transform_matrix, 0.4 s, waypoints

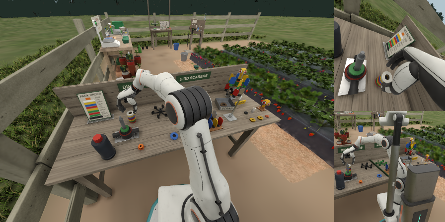R 630 390 133, -2 3 -100, 31 95 2, 66, tips 21 22 177, 34 110 178, 9 110 178, -14 56 93, -30 57 84. Base. Camera 25 153 670, 73 -4 -68, -6 -100 0
matrix: -0.951 0.307 -0.023 0.630 0.306 0.951 0.032 0.390 0.032 0.023 -0.999 0.133; gripper: 0.066; thumb: 0.021 0.022 0.177; index: 0.034 0.110 0.178; middle: 0.009 0.110 0.178; ring: -0.014 0.056 0.093; little: -0.030 0.057 0.084
base: 0.000 0.000 0.000

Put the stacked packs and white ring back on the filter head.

matrix: -0.959 0.281 -0.024 0.649 0.280 0.959 0.035 0.387 0.033 0.027 -0.999 0.125; ring: -0.014 0.057 0.094; little: -0.030 0.056 0.085
